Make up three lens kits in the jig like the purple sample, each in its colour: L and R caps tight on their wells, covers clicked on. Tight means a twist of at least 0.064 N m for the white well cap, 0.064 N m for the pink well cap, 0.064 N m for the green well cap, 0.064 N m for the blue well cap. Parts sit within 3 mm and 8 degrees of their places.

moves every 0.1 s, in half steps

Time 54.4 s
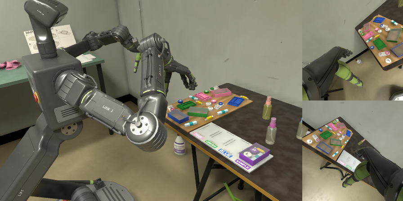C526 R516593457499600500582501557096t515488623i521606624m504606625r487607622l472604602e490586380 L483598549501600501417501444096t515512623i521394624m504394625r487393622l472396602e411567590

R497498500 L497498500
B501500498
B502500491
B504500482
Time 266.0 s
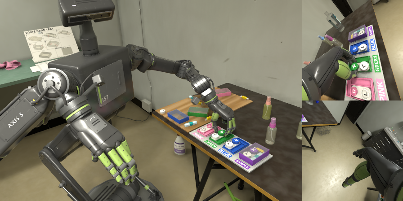C526 R470593358499600501585501448096t515488623i521606624m504606625r487607622l472604602e389586351 L564646461501600499416501554024t515478625i524439626m506438625r490460566l478461559e535606552

Lt501494499i499501499m500501499
Lt501484497i499505498m500504498r500499498l501500498
Lt502481495i499508498m499505497r500500497
L500498500500516500500t501484496m499507497l501500497
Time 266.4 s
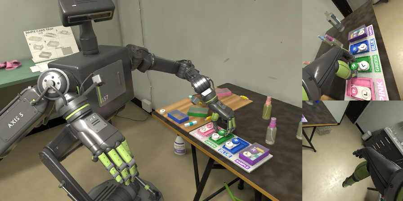C526 R470593358499600501585501448096t515488623i521606624m504606625r487607622l472604602e389586351 L564646461501600499417501556021t515474624i524438625m506438625r490460564l479461558e535606552

L500500500500546500500t501484496i498509498m500508497r500500497
L501500501500570500500t501485496i498509497r500500497l500500498
L500500503500582500500t501484496i498510497m500509497r500500497l500500498
L500498500500584500500t500480494i498511496m499510496r500500497l500500498
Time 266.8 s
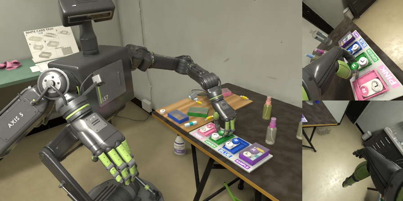C526 R470593358499600501585501448096t515488623i521606624m504606625r487607622l472604602e389586351 L564646461501600500448500586021t517474624i524438625m506439625r491460561l479461555e535601557

L500498500500580500500t499478493i498512495m499510495r500500497l500499498
L500498500499564501500m500509496l500499498
L499498501499532501500t496478493r499499498l500499498
L497498500t493478493i498515495m500507497l500499498
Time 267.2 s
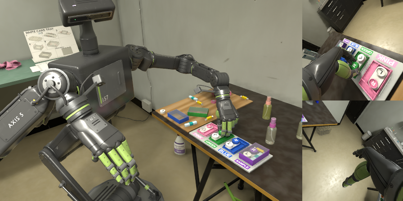C526 R470593358499600501585501448096t515488623i521606624m504606625r487607622l472604602e389586351 L564646461500600500489500599020t521474624i523436626m506441624r490460558l479459552e536600555

L497498500500502500500
Lt492479493r500499499l500499499
hold
L499498501t491479493i499515495r500499499
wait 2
Lt494488497i500509497m500504498
Lt500499500i500501500m500501500
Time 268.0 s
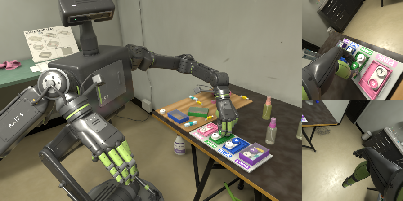C526 R470593358499600501585501448096t515488623i521606624m504606625r487607622l472604602e389586351 L564646461501600500489500599021t519474624i523436626m506440624r490458556l478458551e536600555

Lt501502500i500498500m500498500
Lt500503500i499496500m500496500
Lt498506500i499491500m500489500r500501502l500501501
Lt496506500i500492500m500488500r500500504l500502504
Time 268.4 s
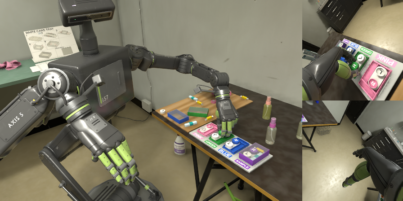C526 R470593358499600501585501448096t515488623i521606624m504606625r487607622l472604602e389586351 L564646461500600500490500599029t519478624i523432626m506435625r490459557l478458551e536600555

Lt496503500i501496500m501492501r500501503l500501503
Lt497498500m501498501r500501506l501501505
L499494501l501501504
L499486501r500500504l501501504
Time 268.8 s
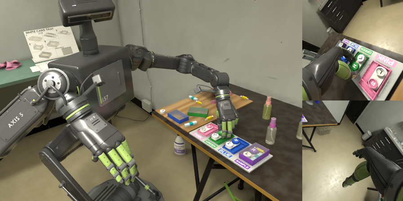C526 R470593358499600501585501448096t515488623i521606624m504606625r487607622l472604602e389586351 L564646461500600500490500599036t516479624i523428626m506428626r490460563l479461557e536600555

L500476503r500500502
L501468501r500500502l500500502
L501466499500498500500t499499500i500501500m500501500
L504470493500490500500
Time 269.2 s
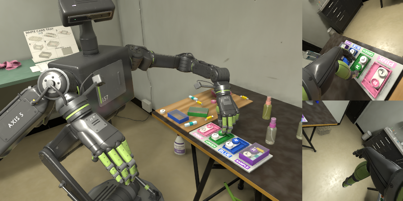C526 R470593358499600501585501448096t515488623i521606624m504606625r487607622l472604602e389586351 L564640461500600500489500599035t515478624i523428626m506428626r490460566l479461560e537598555

L510480479500468500500t500499500e504512484
L521494459501436499500e504546456
L531506446501414499500e507558433
L534512443500410500500
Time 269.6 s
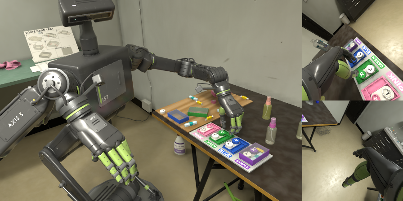C526 R470593358499600501585501448096t515488623i521606624m504606625r487607622l472604602e389586351 L569639453500600500450500587034t515477624i523429626m506429626r490460566l479461560e538605547

L529512453499424499500
L518510470500450497500
L508506486500474497500
hold
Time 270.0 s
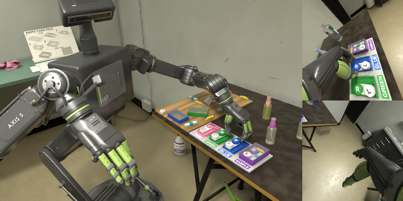C526 R470593358499600501585501448096t515488623i521606624m504606625r487607622l472604602e389586351 L573641446501600500420501560033t515477624i523429626m506429626r490460566l479461560e539610535

hold
hold
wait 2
L501498504
L504500504
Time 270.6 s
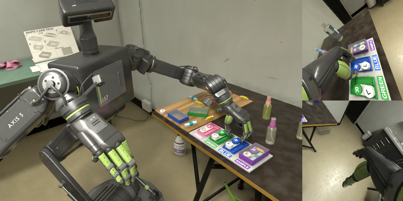C526 R470593358499600501585501448096t515488623i521606624m504606625r487607622l472604602e389586351 L573641446501600500420501560033t515477624i523429626m506429626r490460566l479461560e539610535

L503510503
L500518503
L499518501
L500514503
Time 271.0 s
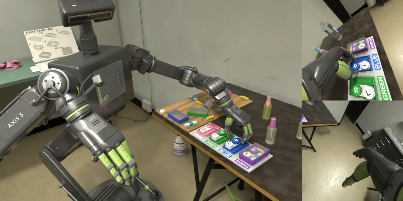C526 R470593358499600501585501448096t515488623i521606624m504606625r487607622l472604602e389586351 L574644446501600500420501560033t515477624i523429626m506429626r490460566l479461560e539611535

L499510501
L499506501t500495500i500507500m500506500
hold
Li500507500m500506500
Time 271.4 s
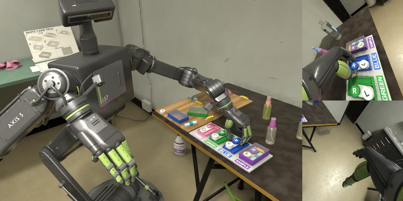C526 R470593358499600501585501448096t515488623i521606624m504606625r487607622l472604602e389586351 L574646446501600500420501560026t515474624i524434626m506433626r490460566l479461560e538612536

Lt500501500i500507500m500506500
Li500502500m500506500
Lt500493499i500504499m500502499
Lt501482495i499506497m500504497r500500498l500500498
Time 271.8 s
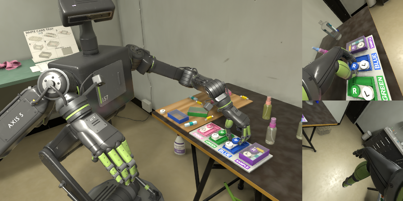C526 R470593358499600501585501448096t515488623i521606624m504606625r487607622l472604602e389586351 L574646446501600500420501560024t515476625i524437626m506438626r490460566l479461560e538612536

Lt502476493i499509496m499507496r500500497l501500497
L500498503500506500500t502479493
L500498503500536500500i498512497m499510496r500500497l501499497
L499498501500568500500m500511496r500500497
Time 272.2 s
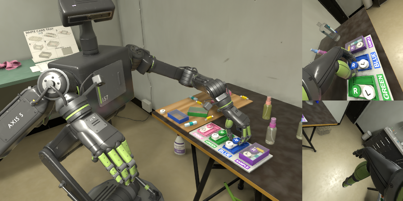C526 R470593358499600501585501448096t515488623i521606624m504606625r487607622l472604602e389586351 L574646446501600500427501568020t516471624i524436626m505436625r490460563l479461557e538611537

L500498500499582501500t501480494i497514496m500511495l500500498
L497500500499578501500t500479494i497516495r500500497l500500498
L497498500499550501500t498479494l500500498
L496498501500518500500t495479493m501509496r500499497l500499498
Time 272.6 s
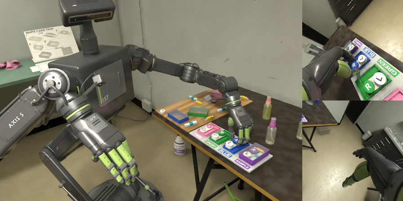C526 R470593358499600501585501448096t515488623i521606624m504606625r487607622l472604602e389586351 L574646446501600500469501595019t521471624i523435626m505438624r490460559l479460554e540607539

hold
Lt492479493i499515495m500508497r500499498l500499498
hold
hold
L496500501500502500500t496489497i499507498m501504499
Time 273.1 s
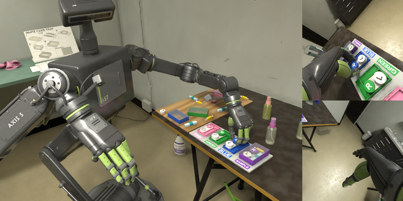C526 R470593358499600501585501448096t515488623i521606624m504606625r487607622l472604602e388586351 L574646446501600499470501595019t520471624i524436626m505438625r490459557l478459551e540607539

Lt501500500i499500500m501500500r500500501l500500501
Lt501502500i499497500m501498500
Lt500504500i499496500m500496500
Lt497507500i500491500m500492500r500500502l500500502
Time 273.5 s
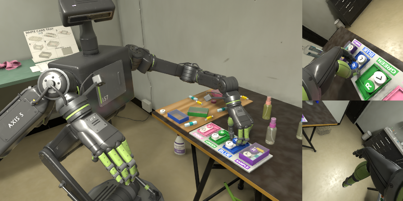C526 R470593358499600501585501448096t515488623i521606624m504606625r487607622l472604602e388586351 L574646446501600499470501595023t522473624i523434626m506436625r491459558l478459552e540607539

Lt495507500i500492499m500491500r500502503l500500503
L500498503t495503500i501496499m500494500r500501506l501502505
Lm500498500
L500494503t498499500i500501500l500500502
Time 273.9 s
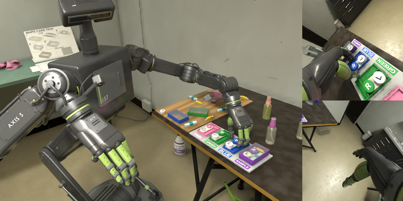C526 R470593358499600501585501448096t515488623i521606624m504606625r487607622l472604602e389586351 L574646446501600500471501596037t517479624i524427625m506427625r491461563l479461557e540607539

L500488503i500501500r500500502l500500502
L499478501
L499468501
L500462506500498500500r499499501
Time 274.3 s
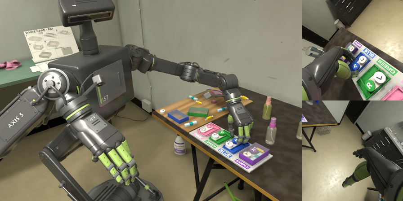C526 R470593358499600501585501448096t515488623i521606624m504606625r487607622l472604602e389586351 L574643446501600500471501596036t516479624i524428625m506428625r491461565l479461559e540606539

L500462511500496500500l500500501
L499466533500490500500
L499472561500480500500
L500484596500468500500
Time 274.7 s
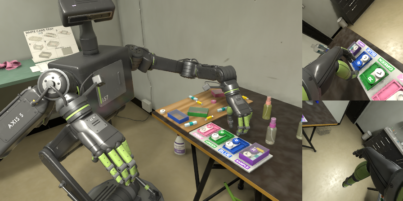C526 R470593358499600501585501448096t515488623i521606624m504606625r487607622l472604602e389586351 L574635453501600500463501593036t516479624i524428625m506428625r490460566l478461560e540603546

L499494623500458500500
L499498640500452500500
L499498643500450500500
L498498644500450500500
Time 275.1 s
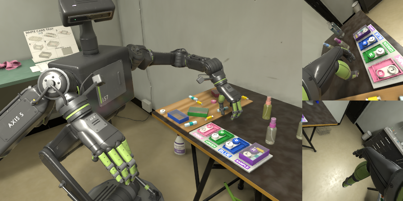C526 R470593358499600501585501448096t515488623i521606624m504606625r487607622l472604602e388586351 L574635481502600500434501575036t516479624i524428625m506428625r490460566l478461560e528593570

L499498643501450501500
L499498643501450501500
L499498643500450500500e422382556
L501502641500450500500e427392537
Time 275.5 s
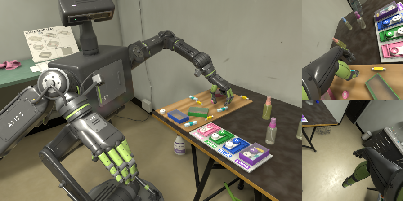C526 R470593359499600501585501448096t515488623i521606624m504606625r487607622l472604602e388586351 L573635512501600500411501546036t516479624i524428625m506428625r490460566l478461560e512569586

L502508634500452500500
L499520617501458501500
L500522593501466501500
L500520562500478500500
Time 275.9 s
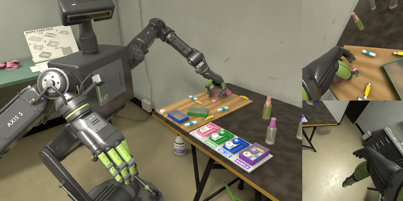C526 R470593359499600501585501448096t515488623i521606624m504606625r487607622l472604602e388585351 L573639537501600500401501517036t516479624i524428625m506428625r490460566l478461560e501555589

L500516534500488500500
L500510514501494501500
hold
hold
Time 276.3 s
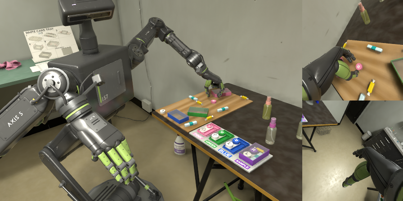C526 R470593359499600501585501448096t515488623i521606624m504606625r487607622l472604602e388585351 L573641542500600500401500510036t516479624i524428625m506428625r490460566l478461560e500554590

hold
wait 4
L500500497
L501500496
hold
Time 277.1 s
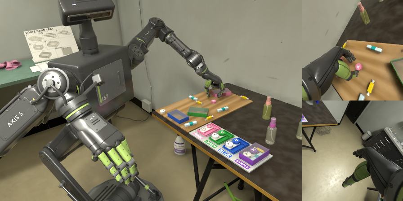C526 R470593359499600501585501448096t515488623i521606624m504606625r487607622l472604602e388585351 L573641541500600500401500511036t516479624i524428625m506428625r490460566l478461560e501555590

hold
L500498500
L500500500
L500508497
L500518497499502499500
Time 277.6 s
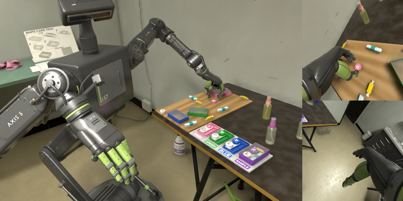C526 R470593359499600501585501448096t515488623i521606624m504606625r487607622l472604602e388585351 L573643541500600500401501511036t516479624i524428625m506428625r490460566l478461560e501555590

L500526497
L501528499
L501524499
L500518500
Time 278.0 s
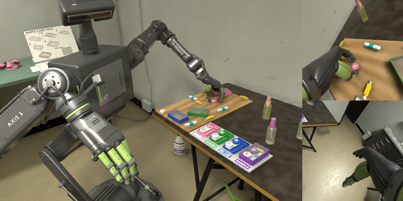C526 R470593359499600501585501448096t515488623i521606624m504606625r487607622l472604602e388585351 L574648541501600499401501511036t516479624i524428625m506428625r490460566l478461560e503558589

L499510499
L499504499
L500502500
hold
L500502500t499500500
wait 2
L500500500t500496500i500502500m500502500l500500499
Lt501491498i499504499m500504499r500500497l500500497
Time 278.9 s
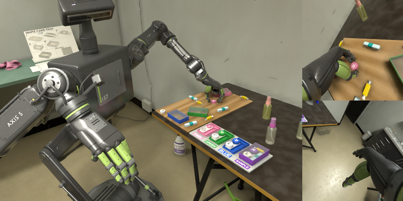C526 R470593359499600501585501448096t515488623i521606624m504606625r487607622l472604602e388585351 L573649541501600499401501512035t515478624i524428625m506428625r490460566l478461560e504559589

L500498500t501488498i499506499m500505499l501500497
Lt501488497i499506499m500505498r500500497l501499497
Lm500504499r500500497l501499498
Lt500493498i500505499m500505499l501500498
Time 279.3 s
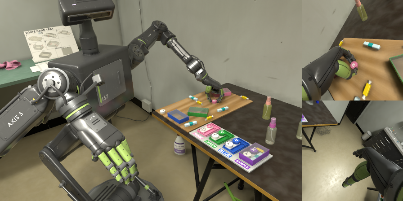C526 R470593359499600501585501448096t515488623i521606624m504606625r487607622l472604602e388585351 L573649541501600499401501511023t516470623i523432625m506432624r490460562l479460556e504559589

Lt500494499r500500497l500500498
Lt500493499l500500498
Lt500492498r500499497l500500498
Lt500491498m500504499r500499497l500499498
